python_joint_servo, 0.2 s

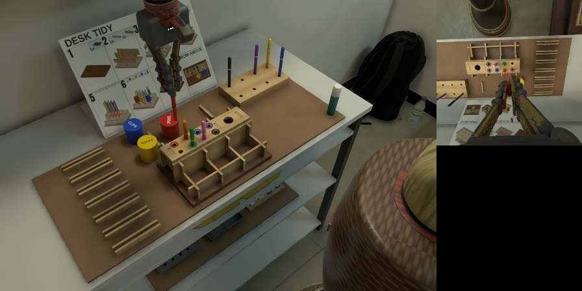R joints 0 15 28 87 0 49 21, 620 -4 1072, 0 -1 -100, 36 93 -1, 7. Torso joints 309. Base. Camera 182 521 1604, 35 -58 -74, -86 -51 -1
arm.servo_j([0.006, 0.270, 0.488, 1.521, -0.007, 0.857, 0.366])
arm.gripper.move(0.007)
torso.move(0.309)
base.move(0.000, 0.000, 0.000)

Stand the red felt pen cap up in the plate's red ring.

arm.servo_j([-0.015, 0.299, 0.514, 1.521, 0.002, 0.800, 0.381])
arm.gripper.move(0.000)
